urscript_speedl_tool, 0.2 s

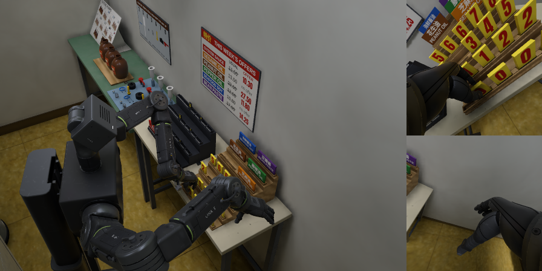R 157 938 662, 0 100 0, 98 0 19, 81, tips 13 -10 103, 18 89 104, 3 90 105, -11 90 102, -24 88 86. L -51 1286 1063, 0 100 0, -86 0 -51, 3, tips 13 -28 105, 13 -51 106, 5 -36 62, -8 -34 56, -18 -33 50. Base. Camera 1344, 0 67 74, 100 0 0

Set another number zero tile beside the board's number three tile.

speedl(in_tool([0.000, 0.000, 0.000, 0.00, 0.00, 0.00]), a=5) # right
rq_move(0) # right
set_thumb([0.000, 0.000, 0.000]) # right
set_index([0.000, 0.000, 0.000]) # right
set_middle([0.000, 0.000, 0.000]) # right
set_ring([0.000, 0.000, 0.000]) # right
set_little([0.000, 0.000, 0.000]) # right
speedl(in_tool([0.001, 0.000, 0.003, 0.00, 0.00, 0.00]), a=5) # left
rq_move(255) # left
set_thumb([0.000, -0.014, 0.000]) # left
set_index([0.003, 0.019, 0.000]) # left
set_middle([0.000, 0.000, 0.000]) # left
set_ring([0.000, 0.000, 0.000]) # left
set_little([0.000, 0.000, 0.000]) # left
set_base([0.000, 0.000, 0.00])
